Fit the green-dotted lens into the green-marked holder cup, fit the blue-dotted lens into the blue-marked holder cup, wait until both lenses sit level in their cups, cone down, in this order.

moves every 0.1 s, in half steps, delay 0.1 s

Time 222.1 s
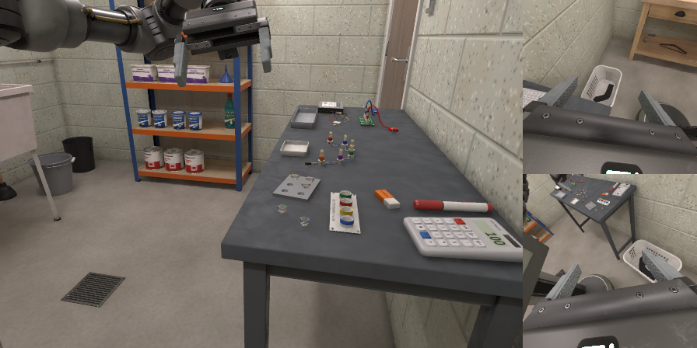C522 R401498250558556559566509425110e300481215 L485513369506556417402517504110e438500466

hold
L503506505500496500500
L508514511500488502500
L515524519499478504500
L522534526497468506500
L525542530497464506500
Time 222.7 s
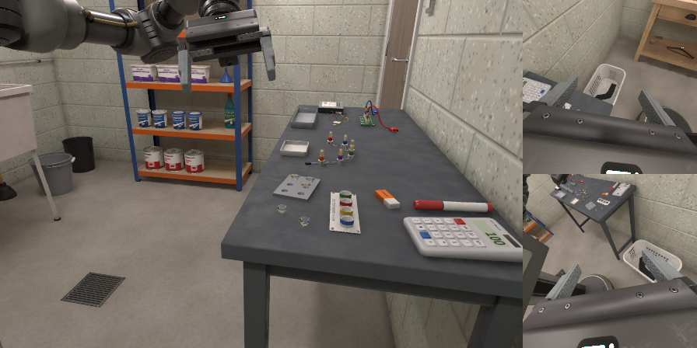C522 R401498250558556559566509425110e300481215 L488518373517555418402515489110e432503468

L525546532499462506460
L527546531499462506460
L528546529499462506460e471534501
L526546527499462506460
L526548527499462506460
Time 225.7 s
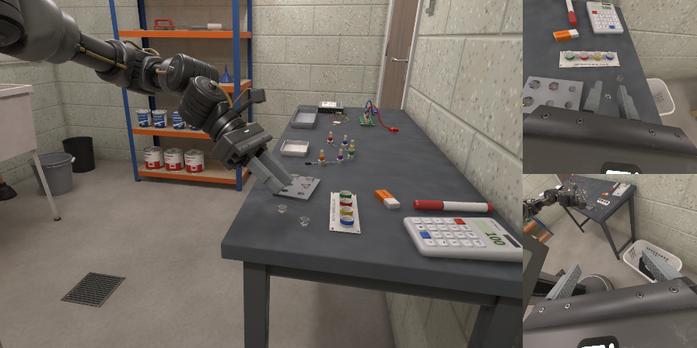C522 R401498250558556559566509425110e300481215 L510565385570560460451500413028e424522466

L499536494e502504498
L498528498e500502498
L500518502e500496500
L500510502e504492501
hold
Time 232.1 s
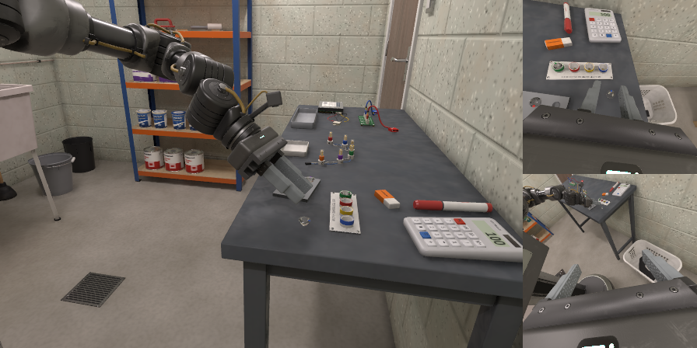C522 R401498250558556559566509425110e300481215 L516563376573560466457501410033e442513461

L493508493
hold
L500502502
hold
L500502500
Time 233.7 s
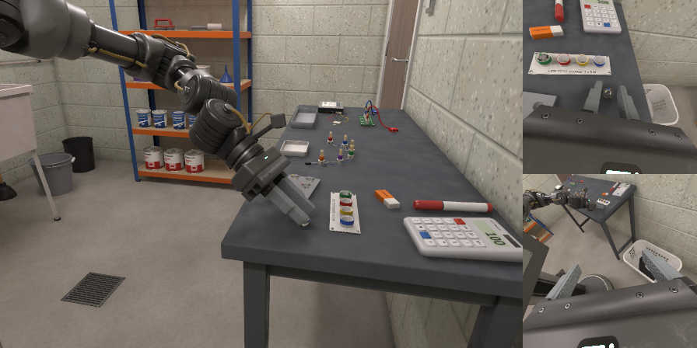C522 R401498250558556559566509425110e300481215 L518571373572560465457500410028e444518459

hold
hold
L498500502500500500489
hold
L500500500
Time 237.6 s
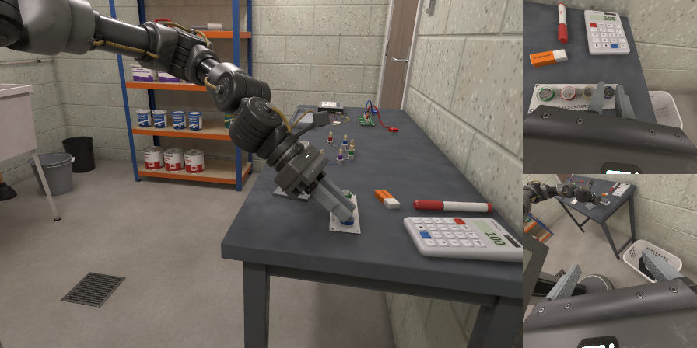C522 R401498250558556559566509425110e300481215 L536569373572560466457500410020e456511453

hold
hold
L500500500
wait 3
L500484500
L498464500500500500540e495496505
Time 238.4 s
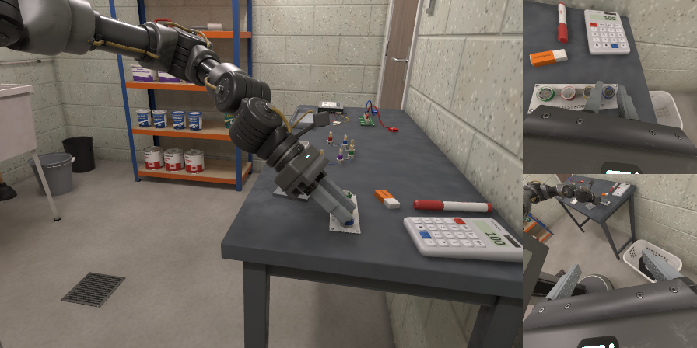C522 R401498250558556559566509425110e300481215 L536569373572560466457500410026e456511453

L490434500500502500540e490488511
L479410503500500500540e490478513
L465398502500500500540e492468511
L457402501500500500540e494470509
L457420501500500500540e497474506
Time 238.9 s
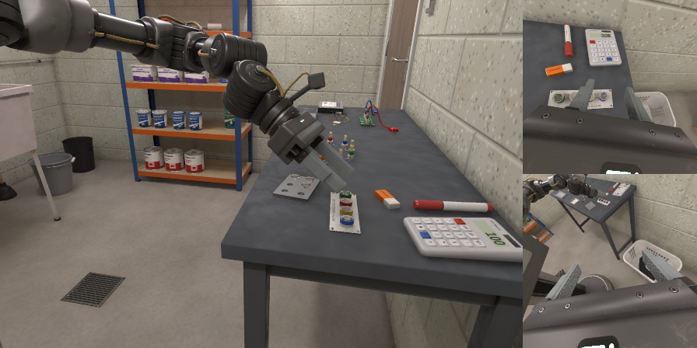C522 R401498250558556559566509425110e300481215 L530549374572560465457500410066e453506456

L463442502502500500540e501476504
L476466500e504484501
L488484500
hold
L498500500
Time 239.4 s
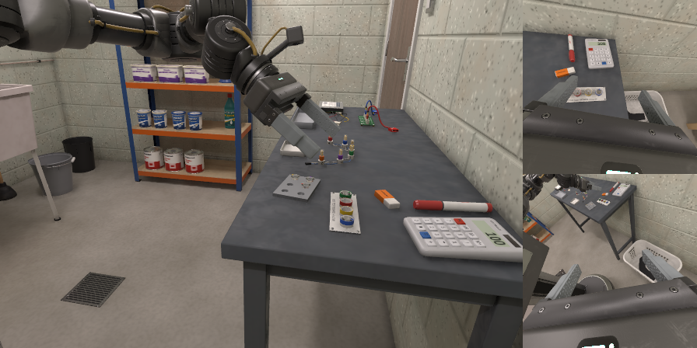C522 R401498250558556559566509425110e300481215 L524538374572560465456500410110e453502457

hold
hold
hold
hold
hold
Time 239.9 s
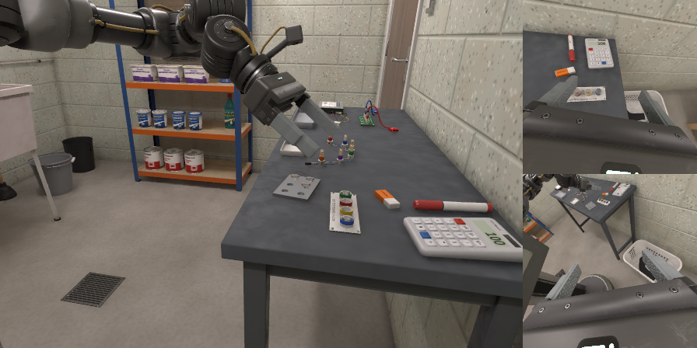C522 R401498250558556559566509425110e300481215 L523538374572560465457500410110e454502457

hold
hold
hold
hold
hold
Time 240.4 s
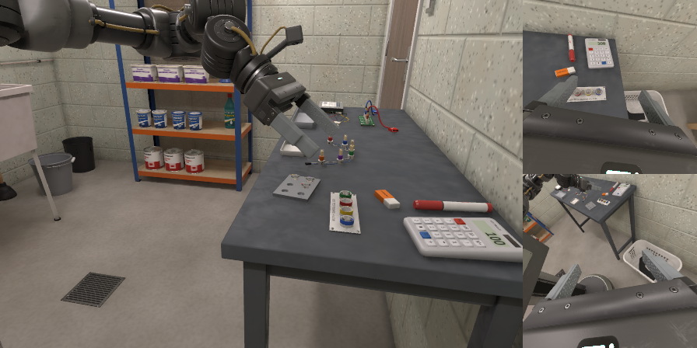C522 R401498250558556559566509425110e300481215 L523538374572560465457500410110e454502457

hold
hold
hold
hold
hold
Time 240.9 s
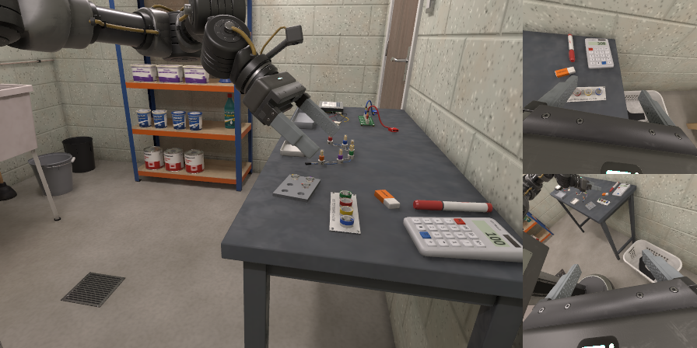C522 R401498250558556559566509425110e300481215 L523538374572560465457500410110e454502457

hold
hold
hold
hold
hold
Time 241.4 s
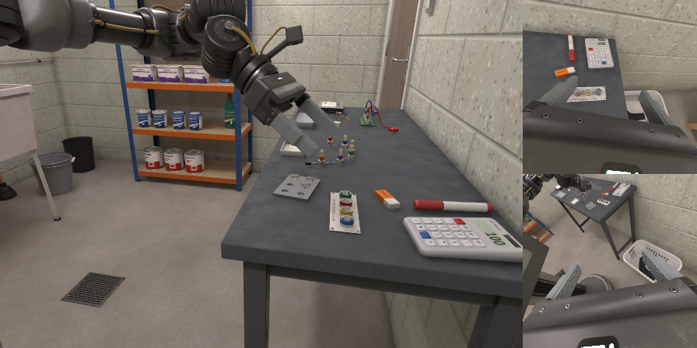C522 R401498250558556559566509425110e300481215 L523538374572560465457500410110e454502457

done
